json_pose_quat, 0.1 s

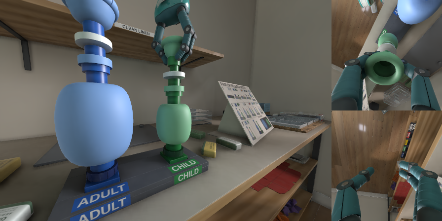R 431 -336 127, 0 0 -100, 55 84 0, 56, tips 0 -37 146, 12 36 147, -12 36 147. L 469 83 289, -1 -6 -100, 27 96 -6, 22, tips 0 20 144, 12 -19 146, -12 -20 146. Base. Camera 181 24 184, 96 26 -11, 26 -97 0
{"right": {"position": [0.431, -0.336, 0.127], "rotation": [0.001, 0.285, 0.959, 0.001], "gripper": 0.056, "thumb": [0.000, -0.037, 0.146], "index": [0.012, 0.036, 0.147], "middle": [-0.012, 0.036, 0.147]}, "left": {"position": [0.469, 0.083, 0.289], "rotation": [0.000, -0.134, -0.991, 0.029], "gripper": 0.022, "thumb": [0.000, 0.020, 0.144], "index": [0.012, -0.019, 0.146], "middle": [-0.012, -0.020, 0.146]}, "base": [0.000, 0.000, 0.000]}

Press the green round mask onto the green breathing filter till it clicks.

{"right": {"position": [0.431, -0.337, 0.126]}, "left": {"position": [0.470, 0.082, 0.279], "rotation": [0.004, -0.134, -0.991, 0.031], "gripper": 0.007, "thumb": [0.000, -0.013, 0.126], "index": [0.012, 0.009, 0.133], "middle": [-0.012, 0.008, 0.133]}}
